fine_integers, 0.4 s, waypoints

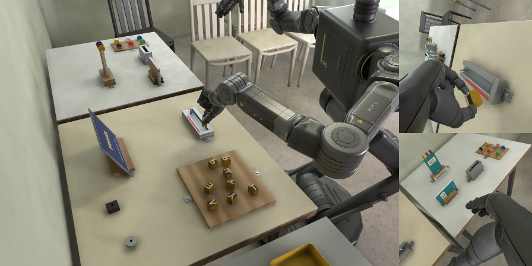R 366 -381 290, 40 64 -66, 68 -69 -25, 96, tips 15 -12 123, 21 106 124, 4 106 125, -13 107 122, -28 104 102. L 533 65 91, 47 -9 -88, 19 98 0, 10, tips 15 -30 124, 15 -65 125, 7 -45 63, -10 -43 56, -22 -41 51. Base. Camera 665 871 694, -11 -77 -63, -99 14 0
36557,-38133,29013,-23348,-8068,-8779,9600,1496,-1203,12306,2111,10565,12424,395,10633,12532,-1254,10669,12162,-2815,10436,10222,53318,6505,9117,2459,26307,-618,1031,1524,-2966,12425,1538,-6511,12522,672,-4482,6301,-985,-4284,5591,-2169,-4133,5111,0,0,0

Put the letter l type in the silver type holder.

36556,-38137,29001,-23346,-8068,-8778,9600,1492,-1200,12307,2113,10562,12425,393,10631,12533,-1256,10666,12164,-2816,10434,10224,53246,5167,8829,6549,25718,-1733,0,1618,-4140,12117,1732,-5413,12220,673,-4485,6294,-996,-4309,5570,-2100,-4050,5132,1,15,-2
